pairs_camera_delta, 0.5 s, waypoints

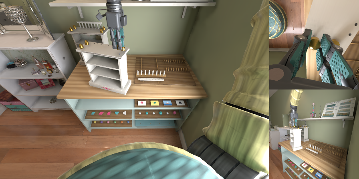R -86 -238 568, 0 68 73, 26 -70 66, 21. Base. Camera 614, 0 -69 -73

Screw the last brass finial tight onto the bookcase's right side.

position x=+0 y=+0 z=+0 rotation rx=+0.0 ry=-41.4 rz=-44.6 grip=-5 | base forward=+0 left=+0 turn_left=+0.0
